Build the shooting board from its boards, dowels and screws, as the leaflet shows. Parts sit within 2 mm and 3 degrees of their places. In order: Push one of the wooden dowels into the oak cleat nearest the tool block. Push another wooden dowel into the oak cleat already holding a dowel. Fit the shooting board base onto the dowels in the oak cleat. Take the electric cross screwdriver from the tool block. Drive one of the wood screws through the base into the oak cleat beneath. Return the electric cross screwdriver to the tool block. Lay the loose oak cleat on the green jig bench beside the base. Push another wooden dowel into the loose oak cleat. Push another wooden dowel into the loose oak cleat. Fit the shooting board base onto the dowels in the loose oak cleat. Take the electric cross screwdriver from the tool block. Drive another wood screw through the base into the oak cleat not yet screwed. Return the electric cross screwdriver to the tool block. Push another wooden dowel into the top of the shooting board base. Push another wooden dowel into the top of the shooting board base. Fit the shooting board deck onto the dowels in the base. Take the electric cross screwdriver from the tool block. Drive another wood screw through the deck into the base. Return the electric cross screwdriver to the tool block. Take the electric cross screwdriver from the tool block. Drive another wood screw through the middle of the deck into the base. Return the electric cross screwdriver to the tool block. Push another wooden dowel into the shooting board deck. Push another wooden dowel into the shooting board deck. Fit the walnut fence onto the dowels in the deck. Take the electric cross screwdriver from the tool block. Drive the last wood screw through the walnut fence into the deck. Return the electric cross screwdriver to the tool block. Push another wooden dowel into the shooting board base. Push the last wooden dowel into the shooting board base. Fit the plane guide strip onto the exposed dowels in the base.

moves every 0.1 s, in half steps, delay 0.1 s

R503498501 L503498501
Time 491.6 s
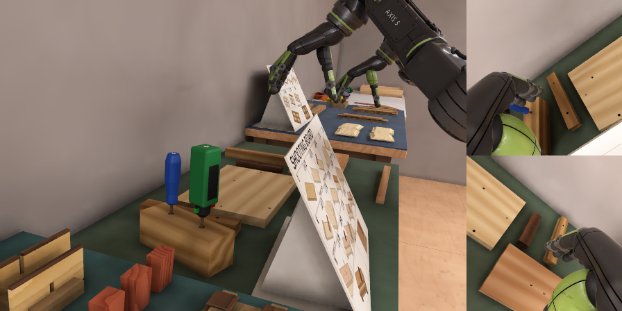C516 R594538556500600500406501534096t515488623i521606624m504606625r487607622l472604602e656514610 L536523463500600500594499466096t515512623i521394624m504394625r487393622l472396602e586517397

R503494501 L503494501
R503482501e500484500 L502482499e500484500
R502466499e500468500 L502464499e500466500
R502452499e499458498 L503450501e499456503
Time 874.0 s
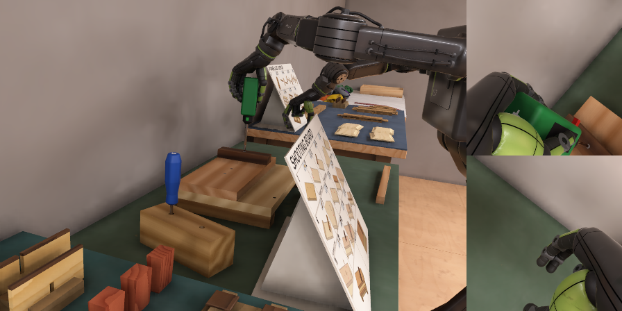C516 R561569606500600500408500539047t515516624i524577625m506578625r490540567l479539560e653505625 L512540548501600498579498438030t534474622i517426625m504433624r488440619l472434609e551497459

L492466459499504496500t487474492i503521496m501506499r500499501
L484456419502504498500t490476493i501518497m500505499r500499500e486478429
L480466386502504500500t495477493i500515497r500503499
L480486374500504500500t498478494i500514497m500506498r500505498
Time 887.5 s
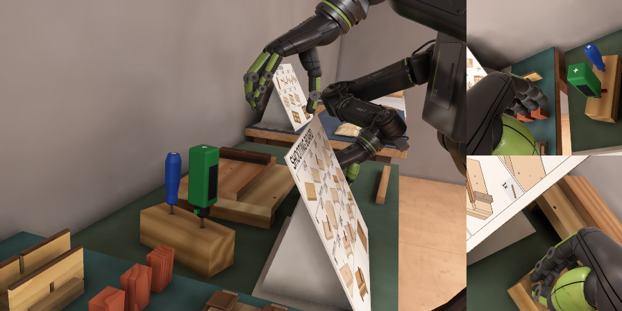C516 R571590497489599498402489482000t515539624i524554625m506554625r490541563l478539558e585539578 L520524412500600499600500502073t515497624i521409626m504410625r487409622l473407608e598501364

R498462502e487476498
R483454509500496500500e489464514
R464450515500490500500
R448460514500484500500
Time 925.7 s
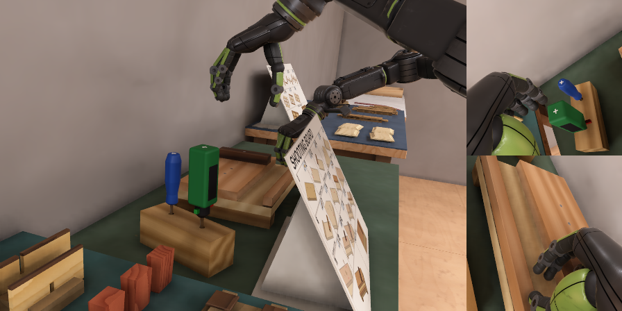C516 R546581535491599494414490451020t516531623i524565625m506566625r490540566l479539559e635511580 L507523426499600500595501468073t515497624i521409626m504410625r487409622l473407608e563500354

Rt498495502
hold
Rt498494503
Rt498493503
R505546501
R505544501t498492502
R505526501
R502506496500500500500t498491502
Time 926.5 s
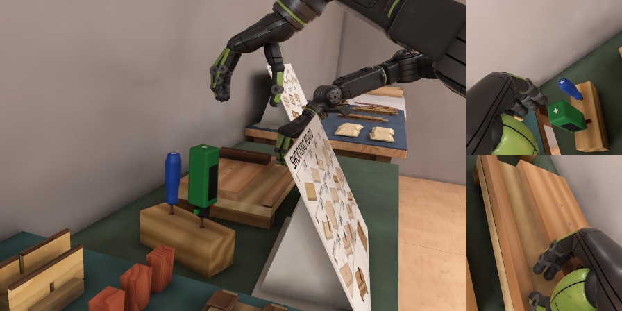C516 R546581535492600495414490451020t515530624i524565625m506566625r490540566l479539559e635511580 L507523426499600500595501469073t515497624i521409626m504410625r487409622l473407608e563500354

R496484465
R493464428t499491502e471472487
R491458398t501500500e456472477
R489470386499500503500t502505499e442486464
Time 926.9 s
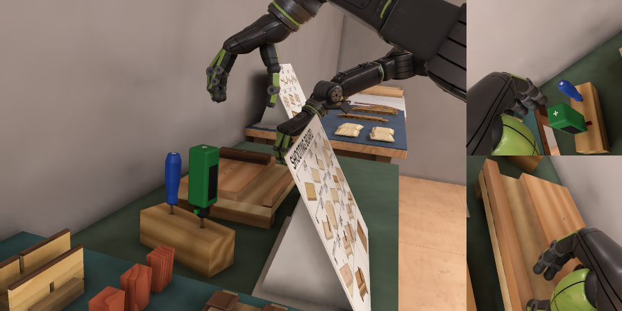C516 R545577525492600494413491451029t513521626i524565625m506566625r490540566l479539559e632508578 L505524426500600500595500468073t515497624i521409626m504410625r487409622l473407608e563500354

R478486388499500503500t502506498
R467494392
R454504397
R444510408e429516426
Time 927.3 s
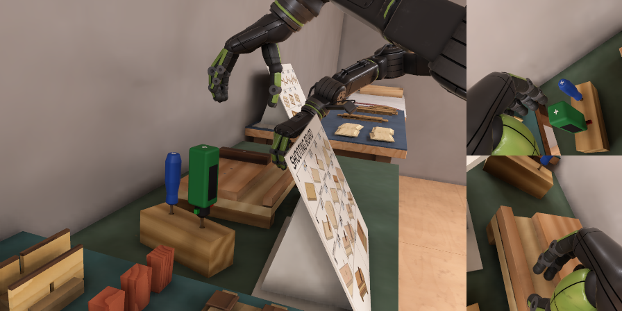C516 R537575498492599494414490451023t515528624i524565625m506566625r490540566l479539559e615509565 L506524426500600500595500469073t515497624i521409626m504410625r487409622l473407608e563500354

R448512419
R458512436499500503500
R473514462
R487516482
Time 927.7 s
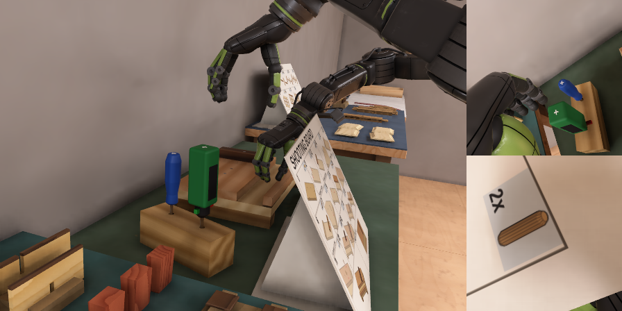C516 R528578484491599494414490451023t515528624i524565625m506566625r490540566l479539559e605513553 L506524426500600500595500469073t515497624i521409626m504410625r487409622l473407608e563501354

R497516495
R503514501500500500500
R504514502
R505518501
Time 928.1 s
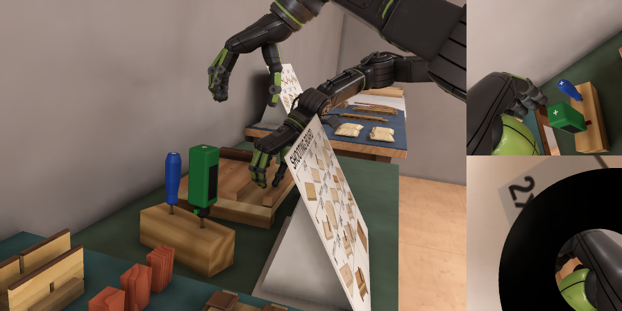C516 R527581483491599494414489451023t515528624i524565625m506566625r490540566l479539559e604515551 L506523426499600500595500468073t515497624i521409626m504410625r487409622l473407608e563500354

R505524501t500500501
R504528502t500499501
R505534504
R505538504501500497500
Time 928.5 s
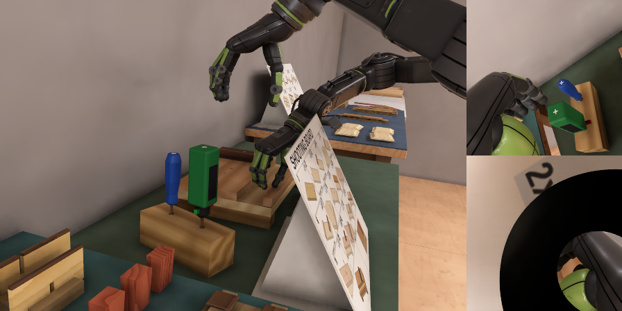C516 R527581483491599494414489451021t514529623i524565625m506566625r490540566l479539559e604515551 L507523426499600500595501468073t515497624i521409626m504410625r487409622l473407608e563500355

R503542505
R503544505t501496502
hold
Rt502495503
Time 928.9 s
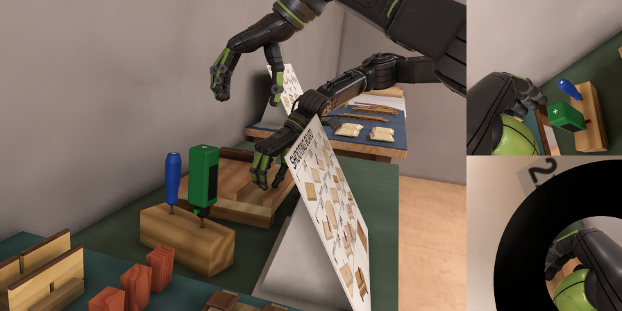C516 R528582483492600494414490451020t514531623i524565625m506566625r490540566l479539559e604515550 L507523426499600500595501468073t515497624i521409626m504410625r487409622l473407608e563501354

Rt502494503
hold
Rt502493503
Rt503492502
R503542505t503492502
R502526503t503491502e502508499
R505502509
R514470531t503490502
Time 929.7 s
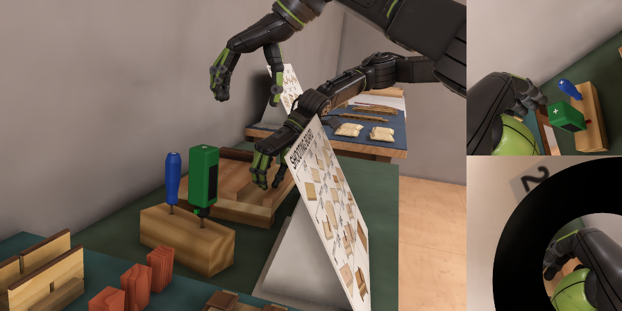C516 R527581483493600495414491450021t515530624i524565625m506566625r490540566l479539559e604514550 L506523426499600500595501469073t515497624i521409626m504410625r487409622l473407608e563500354

R527440563
R537436587t499501499
R543458600499500503500t498505499e560470571
R542488607t498506499e563486565
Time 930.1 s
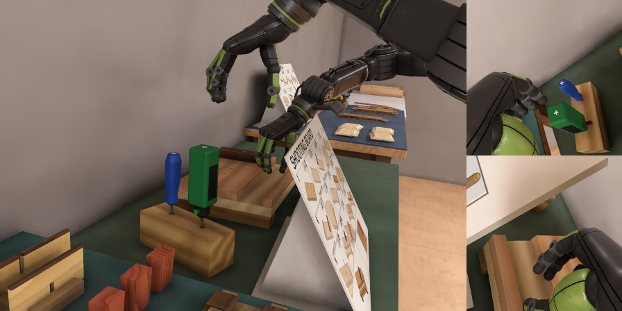C516 R531573495492600494414490451029t517522626i524565625m506566625r490540566l479539559e611508561 L506524426500600500595500468073t515497624i521409626m504410625r487409622l473407608e563500354

R541512606e567500558
R541526606e567512551
R540528604e562512542
R536524593e554512533
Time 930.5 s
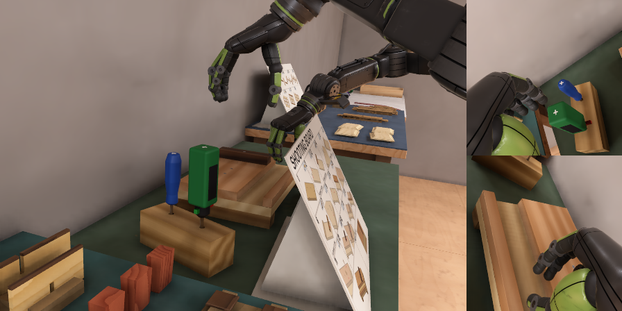C516 R540574518491599494414490451023t515527625i524565625m506566625r490540566l479539559e625507574 L506524426500600500595500468073t515497624i521409626m504410625r487409622l473407608e564500354

R530520575498500501500e547514526
R521518548
R511520523
R505518509502500499500
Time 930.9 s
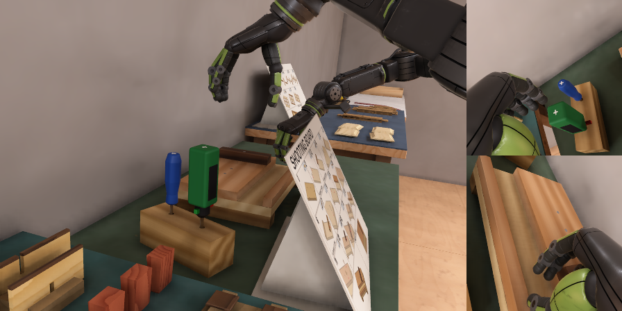C516 R546579534491599493414489451023t515528625i524565625m506566625r490540566l479539559e636510580 L506523426499600500595500468073t515497624i521409626m504410625r487409622l473407608e564500354

R505516504
R505514501
R505520501
R505526501
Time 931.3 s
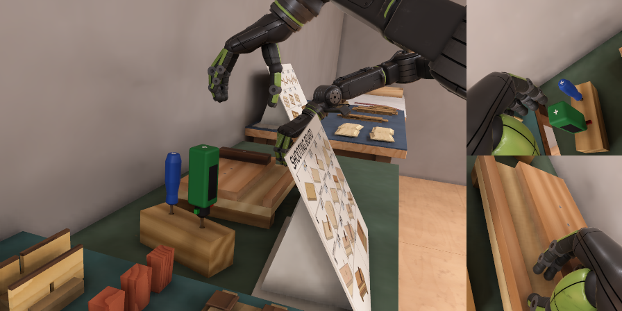C516 R546581535491599494414489451022t515528625i524565625m506566625r490540566l479539559e636511580 L506523426499600500595500469073t515497624i521409626m504410625r487409622l473407608e564500354

R505534501501500497500t499499500
R507540500
R507544500
R507546500
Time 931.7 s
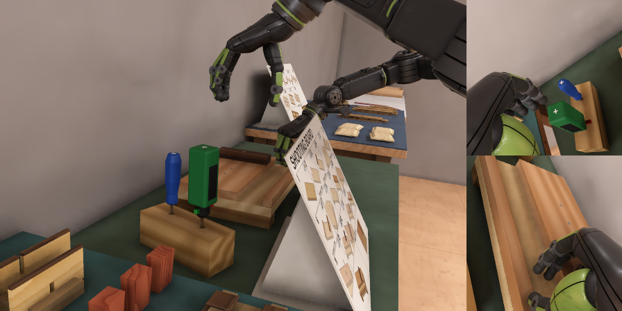C516 R546582535491599495413490451021t515529624i524565625m506566625r490540566l479539559e636512580 L507523426499600500595501468073t515497624i521409626m504410625r487409622l473407608e563500354

R507550500t499497501
Rt499496502
R504548500498498497500
R504548500t499495503
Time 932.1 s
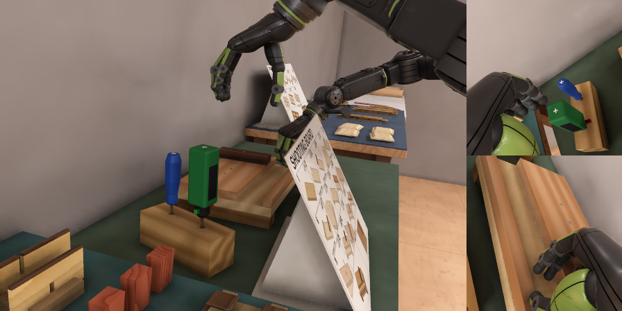C516 R547582535491599495413490451020t515531622i524565625m506566625r490540566l479539559e636512580 L507523426499600500595501468073t515497624i521409626m504410625r487409622l473407608e563500354

Rt499494503
Rt499494503
hold
R507546500t499493502
R505530501500500500500t499493502
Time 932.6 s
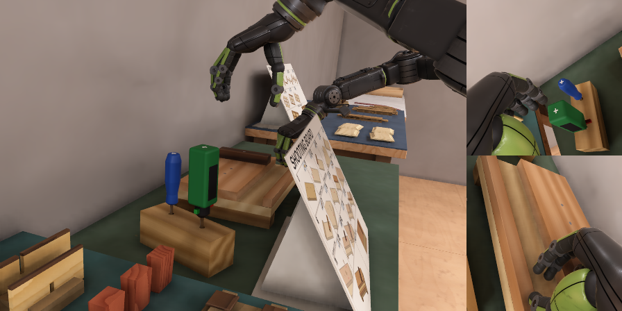C516 R546582535492600494414491451021t515530624i524565625m506566625r490540566l479539559e635512580 L507523426499600500595501469073t515497624i521409626m504410625r487409622l473407608e563500354

R504510495
R499486466
R494466430t500493502e469474486
R488458400t501499500
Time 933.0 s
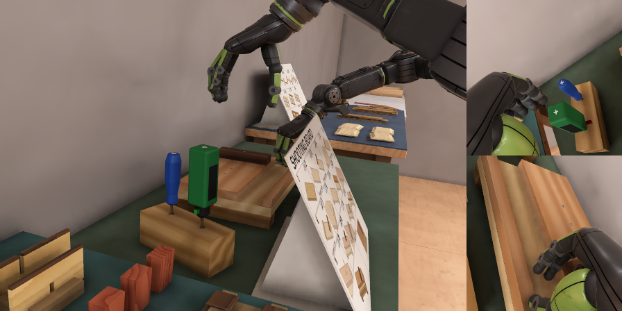C516 R545580530494600495413492451027t514524626i524565625m506566625r490540566l479539559e632509578 L505524426500600500595500469073t515497624i521409626m504410625r487409622l473407608e563501354

R490468388500500504500t501504499
R479482385
R467492392t501503499
R452502398498500501500e426516432
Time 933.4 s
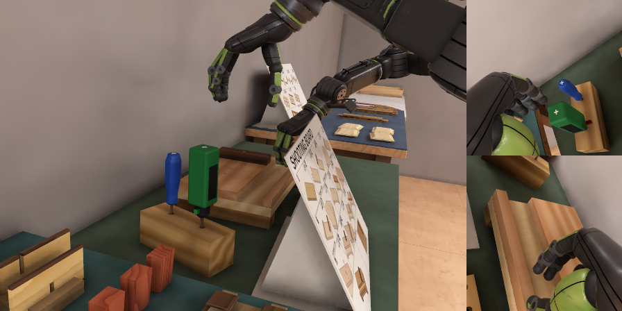C516 R541575507492600495414490450024t515526625i524565625m506566625r490540566l479539559e619509569 L506523426499600500595501469073t515497624i521409626m504410625r487409622l473407608e563501354

R445512407e429514426
R448512419
R457512435499500503500
R471512459
